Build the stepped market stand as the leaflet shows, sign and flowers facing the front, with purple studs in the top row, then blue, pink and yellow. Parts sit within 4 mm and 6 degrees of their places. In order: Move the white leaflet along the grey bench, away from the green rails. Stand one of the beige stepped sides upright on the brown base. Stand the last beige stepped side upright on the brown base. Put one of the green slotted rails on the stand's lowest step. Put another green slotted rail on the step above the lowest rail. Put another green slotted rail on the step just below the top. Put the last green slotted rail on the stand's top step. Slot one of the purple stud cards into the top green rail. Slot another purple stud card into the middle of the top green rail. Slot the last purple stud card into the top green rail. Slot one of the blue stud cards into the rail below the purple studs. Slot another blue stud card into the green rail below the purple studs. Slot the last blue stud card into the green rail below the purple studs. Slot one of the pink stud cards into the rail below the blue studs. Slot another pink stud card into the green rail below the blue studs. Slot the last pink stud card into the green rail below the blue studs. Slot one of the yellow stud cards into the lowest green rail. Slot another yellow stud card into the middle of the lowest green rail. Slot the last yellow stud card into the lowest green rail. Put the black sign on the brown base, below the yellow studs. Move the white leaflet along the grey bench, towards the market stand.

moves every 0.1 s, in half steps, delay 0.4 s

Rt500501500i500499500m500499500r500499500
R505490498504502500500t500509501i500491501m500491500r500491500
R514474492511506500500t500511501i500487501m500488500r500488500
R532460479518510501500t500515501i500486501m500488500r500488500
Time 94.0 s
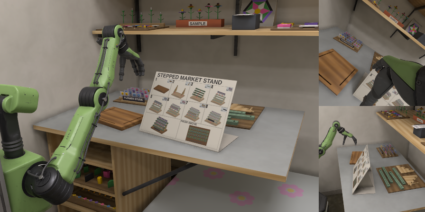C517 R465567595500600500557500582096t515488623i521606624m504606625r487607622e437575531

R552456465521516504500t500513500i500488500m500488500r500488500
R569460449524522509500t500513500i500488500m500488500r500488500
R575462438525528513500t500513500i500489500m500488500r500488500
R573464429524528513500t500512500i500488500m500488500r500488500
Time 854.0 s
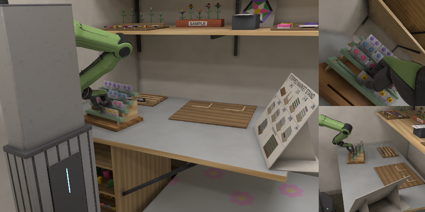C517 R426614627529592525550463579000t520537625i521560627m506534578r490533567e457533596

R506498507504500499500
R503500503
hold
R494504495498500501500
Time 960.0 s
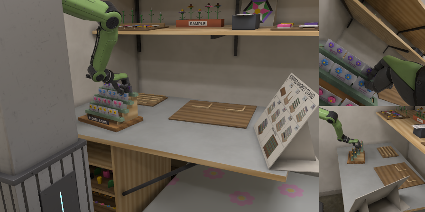C517 R453594632526590535556456571000t520534625i521557625m506534578r490533567e451501564

R497502495
R497500496500500500500
hold
R500500498
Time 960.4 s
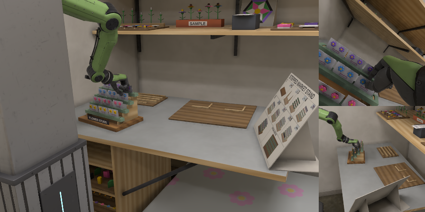C517 R451595631526590534556457571000t520534625i521557625m506534578r490533567e451502563

R500494498502500500500
R500486498504498497500
R497478496505498497500
R492476491506496499500
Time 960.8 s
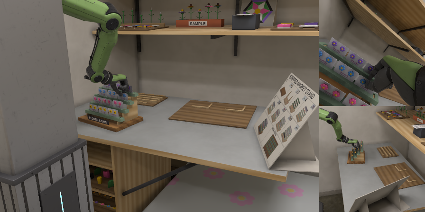C517 R451595630526590534556457571000t520534625i521557625m506534578r490533567e451502563

R489472486507498494500
R483468487508500490500
R478460502511500485500
R479450518514502481500
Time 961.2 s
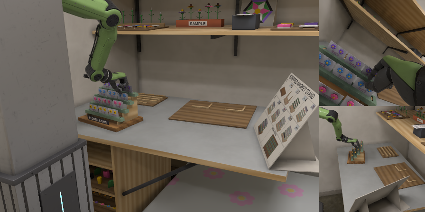C517 R451592630527589537555454570000t520534625i521557625m506534578r490533567e451499565

R488450529515500483500
R496456529513498485500
R493470518508498490500
R489486504503498495500
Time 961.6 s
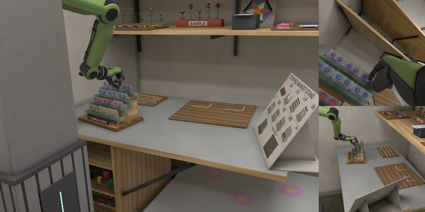C517 R447583629534583544550445567000t520534625i521557625m506534578r490533567e449495568

R489494498
hold
hold
hold
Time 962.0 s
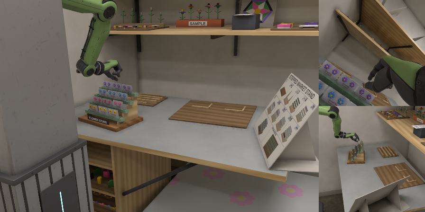C517 R445575634541577550544436563000t520534625i521557625m506534578r490533567e445492572

B500500495
B500500481
R502500500 B500500463
R506502499 B499500451
R505502497500500500500 B499500449
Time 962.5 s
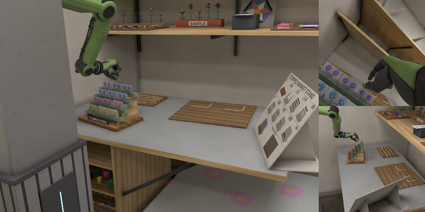C517 R445575634541576550543436563000t520534625i521557625m506534578r490533567e445492572

R503500497 B500500458
B500500475
R493498503
R493498503
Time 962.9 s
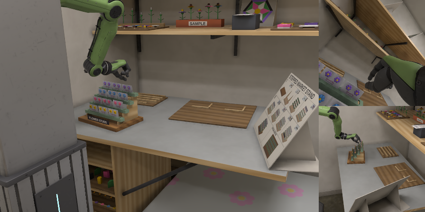C517 R461575628545576546549436559000t520534625i521557625m506534578r490533567e456492566

hold
hold
hold
R500498500
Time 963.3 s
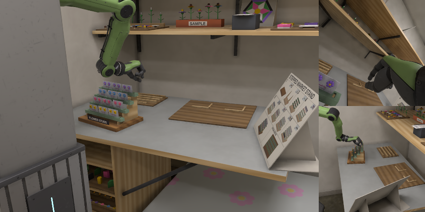C517 R476575621549576542554436554000t520534625i521557625m506534578r490533567e465492560

R498488501e500490500
R498474501e500474500
R499466498e500466500
R501468497e500468500
